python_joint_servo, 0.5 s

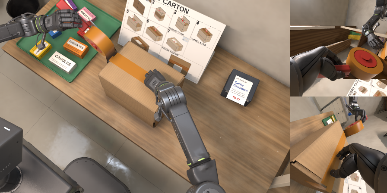R joints 77 45 -79 105 -99 48 144, 548 -71 227, 43 1 -90, 6 100 4, 42, tips 12 12 104, 18 67 106, 4 65 105, -11 66 102, -23 68 92. L joints 58 76 -77 95 31 50 27, 538 274 309, 70 -65 -31, 5 47 -88, 18, tips 9 -17 105, 17 -45 104, 3 -49 105, -10 -51 102, -23 -53 92. Torso joints 763. Base. Camera 192 -288 1182, 29 22 -93, 60 -80 0
right.servo_j([1.338, 0.785, -1.382, 1.830, -1.729, 0.831, 2.513])
right.gripper.move(0.042)
right.move_thumb(0.012, 0.012, 0.104)
right.move_index(0.018, 0.067, 0.106)
right.move_middle(0.004, 0.065, 0.105)
right.move_ring(-0.011, 0.066, 0.102)
right.move_little(-0.023, 0.068, 0.092)
left.servo_j([1.013, 1.334, -1.342, 1.658, 0.544, 0.876, 0.475])
left.gripper.move(0.018)
left.move_thumb(0.009, -0.017, 0.105)
left.move_index(0.017, -0.045, 0.104)
left.move_middle(0.003, -0.049, 0.105)
left.move_ring(-0.010, -0.051, 0.102)
left.move_little(-0.023, -0.053, 0.092)
torso.move(0.763)
base.move(0.000, 0.000, 0.000)

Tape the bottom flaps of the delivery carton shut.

right.servo_j([1.330, 0.779, -1.389, 1.818, -1.733, 0.828, 2.510])
right.gripper.move(0.039)
right.move_thumb(0.018, 0.016, 0.104)
right.move_index(0.020, 0.070, 0.106)
right.move_ring(-0.010, 0.066, 0.102)
right.move_little(-0.023, 0.067, 0.092)
left.servo_j([1.235, 1.363, -1.377, 1.796, 0.186, 0.621, 0.759])
left.gripper.move(0.003)
left.move_thumb(0.024, -0.055, 0.090)
left.move_index(0.017, -0.043, 0.103)
left.move_middle(0.003, -0.044, 0.102)
left.move_ring(-0.010, -0.046, 0.100)
left.move_little(-0.025, -0.048, 0.091)
